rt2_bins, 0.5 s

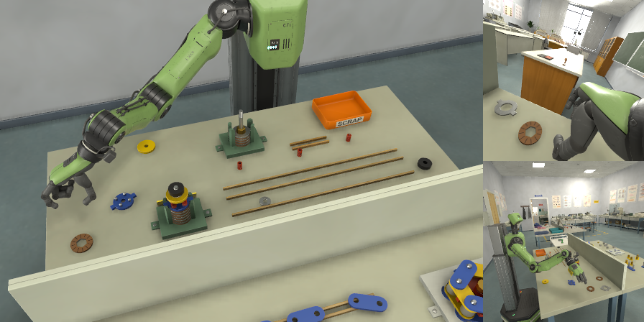R 592 -628 883, 31 -11 -95, 12 -98 16, 37, tips 15 11 113, 15 82 114, 6 43 74, -10 40 66. Base. Camera 1336 -310 1749, -69 10 -72, 16 99 -1

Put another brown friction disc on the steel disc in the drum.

0 161 133 98 159 126 130 158 128 128 128 128 128 128 128 128 128 128 128 128 128 128 128
